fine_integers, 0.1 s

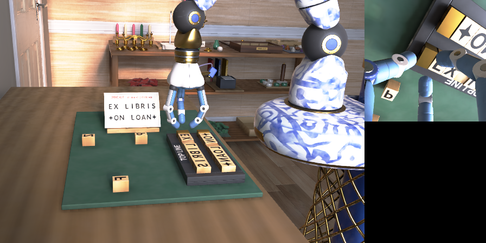R 425 21 70, 1 2 -100, -1 100 2, 28, tips 0 -20 147, 19 12 146, -20 12 146. Base. Camera 624 927 377, -20 -93 -32, -98 20 5
42487,2137,6951,-145,31359,264,2804,0,-2030,14654,1949,1167,14635,-1981,1175,14634,0,0,0

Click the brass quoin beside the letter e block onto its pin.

42462,2356,6815,-115,31362,248,1971,0,-1534,14654,1551,918,14635,-1583,977,14634,-14,-12,2
